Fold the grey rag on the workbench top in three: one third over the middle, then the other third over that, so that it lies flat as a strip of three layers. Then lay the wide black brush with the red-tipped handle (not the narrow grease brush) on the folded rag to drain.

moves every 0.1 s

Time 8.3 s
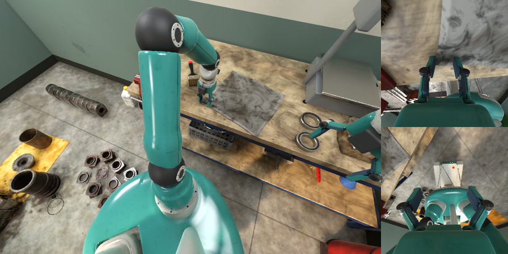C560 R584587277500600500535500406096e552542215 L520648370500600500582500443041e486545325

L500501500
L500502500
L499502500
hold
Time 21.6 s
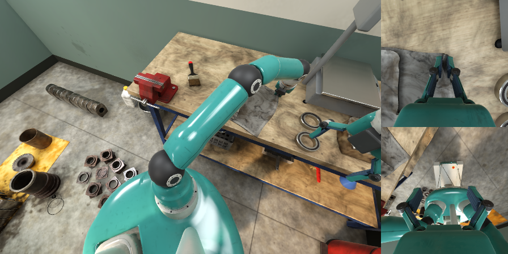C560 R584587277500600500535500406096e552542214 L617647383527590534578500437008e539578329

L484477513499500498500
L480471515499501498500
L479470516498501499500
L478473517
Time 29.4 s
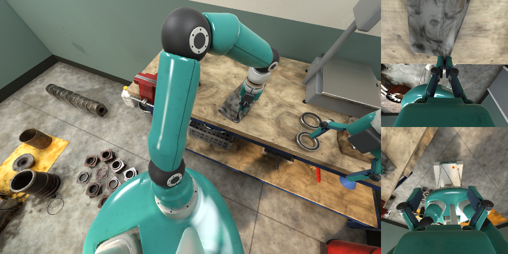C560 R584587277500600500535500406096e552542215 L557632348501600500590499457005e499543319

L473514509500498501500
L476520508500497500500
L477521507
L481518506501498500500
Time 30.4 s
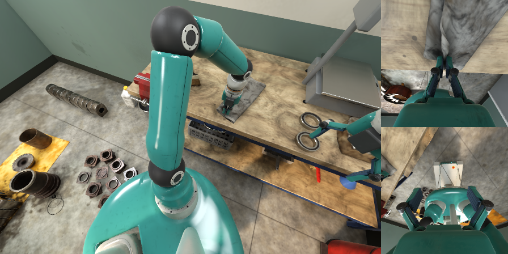C560 R584587277500600500535500406096e552542214 L544644352500600500592500460005e494543322

L499499500
hold
hold
hold
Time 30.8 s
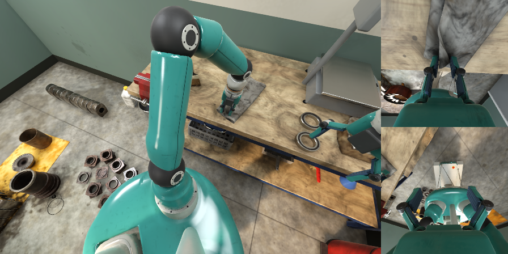C560 R584587277500600500535500406096e552542214 L544644352500600500592500460034e494543322

hold
L498499500
L491498503
L483497507
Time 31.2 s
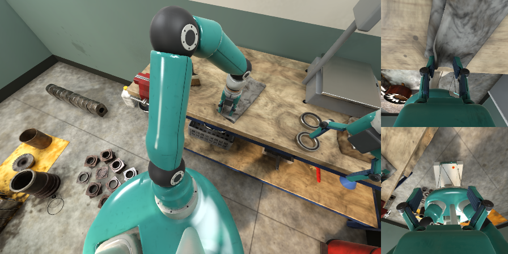C560 R584587277500600500535500406096e552542214 L542644353500600500592500460040e493543321

L476495510
L473492512
L481479513500498500500
L490469516500497501500
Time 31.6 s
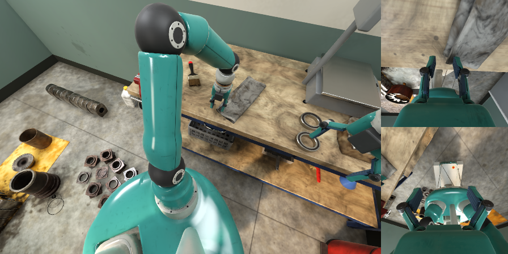C560 R584587277500600500535500406096e552542214 L534642357500600500592500461040e487541319

L490475528501494500500
L484488541502492500500
L480496547502490500500
L480497548502490500500
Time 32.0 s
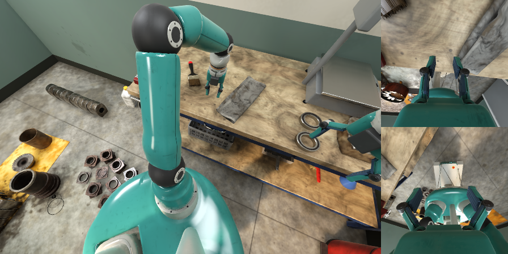C560 R584587277500600500535500406096e552542214 L528633370501600502595500470040e486542322

L480496547502490500500
L480496547503491500500
L479497548503491500500
L479497548503490500500
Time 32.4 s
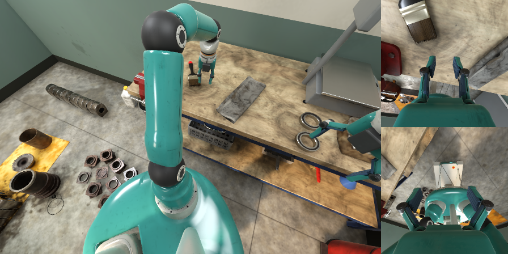C560 R584587277500600500535500406096e552542214 L519632393501600505599500485040e488549330

L479497548503490500500
L480496547502490500500
L480496547502490500500
L480498547503491500500
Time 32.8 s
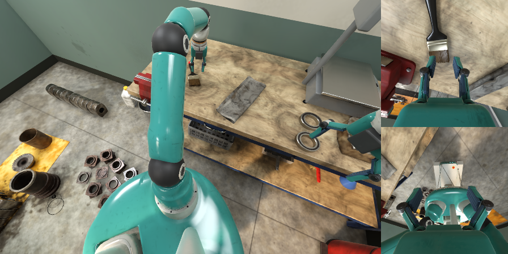C560 R584587277500600500535500406096e552542214 L510631413500600507600500500040e489560342

L481504545503492500500
L484510540503493500500
L490514527502495500500
L496515513
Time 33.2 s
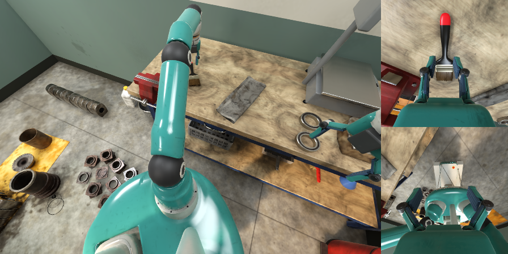C560 R584587277500600500535500406096e552542214 L504635429499600509599500510040e491577353

L499508504
hold
hold
hold
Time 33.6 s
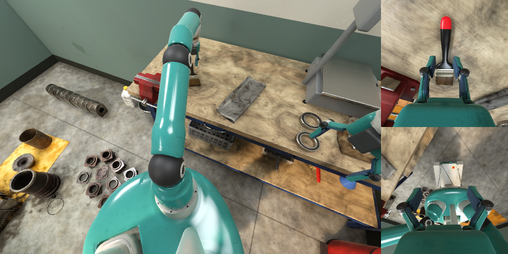C560 R584587277500600500535500406096e552542214 L504638430499599510599500510040e491579354

L500505500
L500512500
L499517500
L499519500
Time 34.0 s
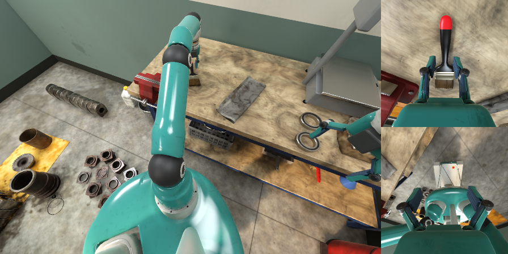C560 R584587277500600500535500406096e552542214 L504642430499599510599500510040e491579354

L500517499
L500513499
L500507500
hold
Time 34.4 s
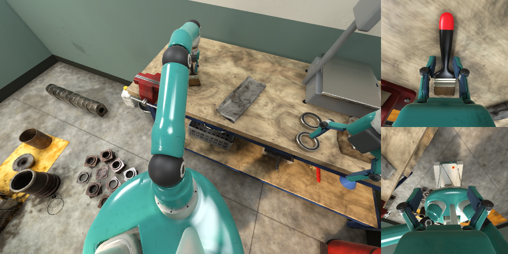C560 R584587277500600500535500406096e552542214 L504648430499599510599500510040e490580354

hold
hold
L500499499500500500460
hold
hold
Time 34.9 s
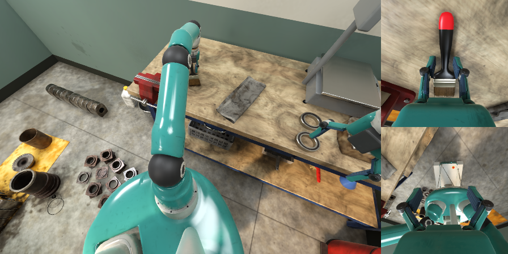C560 R584587277500600500535500406096e552542214 L504649430499599510599500510040e490580354

L499498500
hold
hold
hold
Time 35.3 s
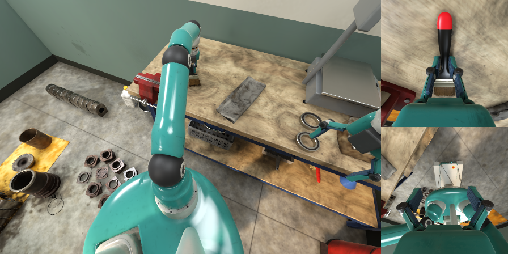C560 R584587277500600500535500406096e552542214 L504649430499599510599500510020e490580354

hold
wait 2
L503490497
L508481494500501500500
L514473490500503500500
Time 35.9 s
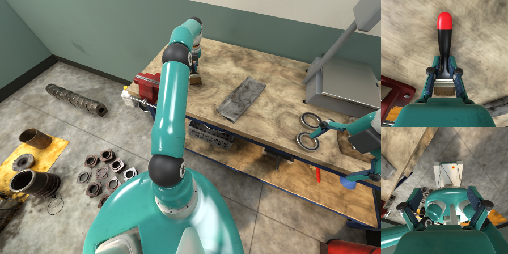C560 R584587277500600500535500406096e552542214 L506644429499599511600500509019e491578353

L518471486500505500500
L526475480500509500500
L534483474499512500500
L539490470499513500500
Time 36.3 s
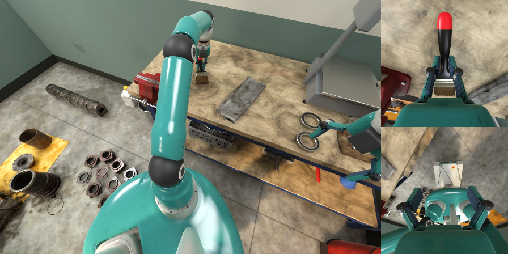C560 R584587277500600500535500406096e552542215 L518635419500599510600500495019e494568347

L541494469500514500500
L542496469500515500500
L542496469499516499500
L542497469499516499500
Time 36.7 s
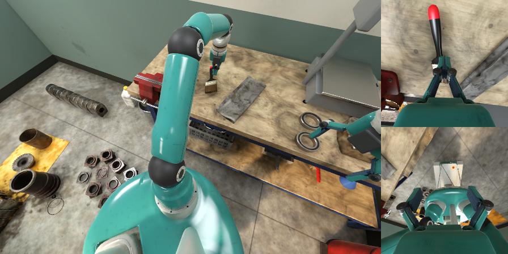C560 R584587277500600500535500406096e552542215 L536634406503599510596500473000e498560341

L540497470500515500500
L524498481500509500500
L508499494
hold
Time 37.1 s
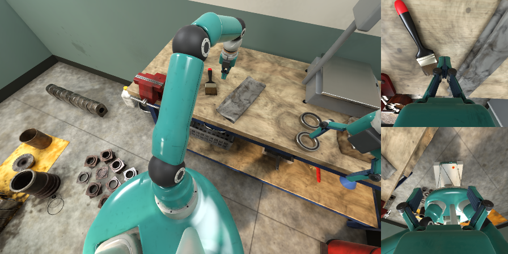C560 R584587277500600500535500406096e552542215 L545634400504599510593500463000e502558338

hold
hold
L494500505499496500540
L487502511498492500500
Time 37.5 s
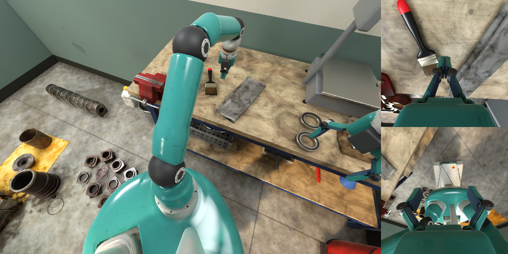C560 R584587277500600500535500406096e552542215 L543634401503600509594500466003e502559338

L482504516497488501500
L480504518496486501500
L480505518496486501500
L480506518496487501500
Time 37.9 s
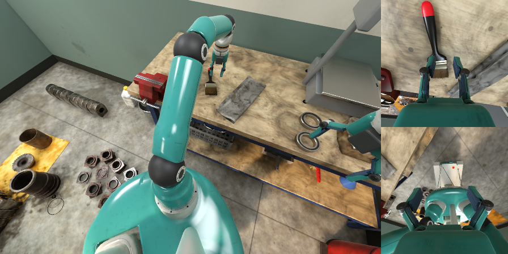C560 R584587277500600500535500406096e552542214 L535637409501600504599500485040e501565343

L482509516496488501500
L486513512497490500500
L491517508499494500500
L496519504500497500500
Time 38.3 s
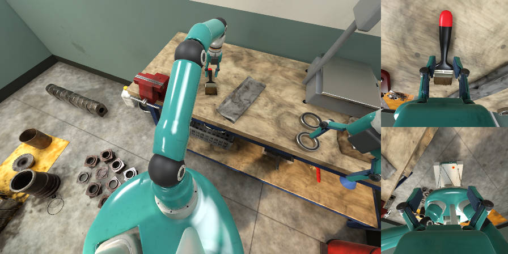C560 R584587277500600500535500406096e552542214 L530643414500600500600500497040e501572348

L499518501
L499516500
L499508500
hold
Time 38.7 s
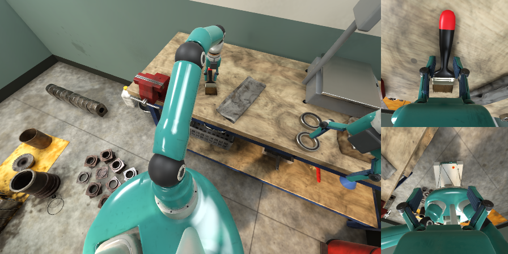C560 R584587277500600500535500406096e552542214 L530649414500600500600500498040e501575350

hold
L500499500500500500460
hold
hold
hold
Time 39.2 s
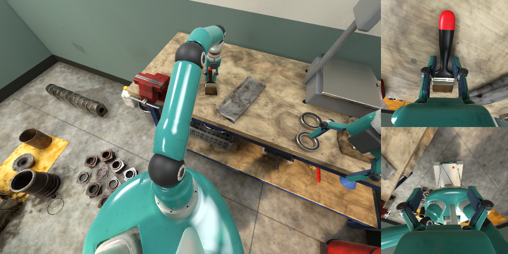C560 R584587277500600500535500406096e552542214 L530649414500600500600500498031e501575350

hold
hold
hold
hold
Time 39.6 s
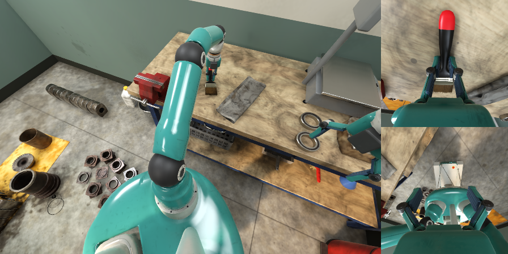C560 R584587277500600500535500406096e552542214 L530649414500600500600500498019e501575350

L502489497500501500500
L507479493500503500500
L515472487500506500500
L522473481500509500500
